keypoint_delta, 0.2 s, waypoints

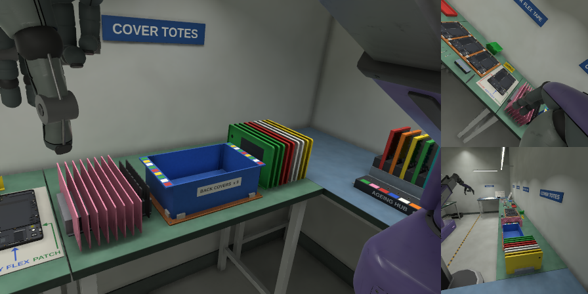R -124 69 211, 1 100 1, -65 0 76, 84, tips 15 -2 122, 24 96 121, 6 97 123, -9 31 79, -18 32 71. Base. Camera 539, 3 38 92, 100 -9 0

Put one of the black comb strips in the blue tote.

R489530559499500525505500479t500511500i500491502m500489500r500500500l500500500 B500500500
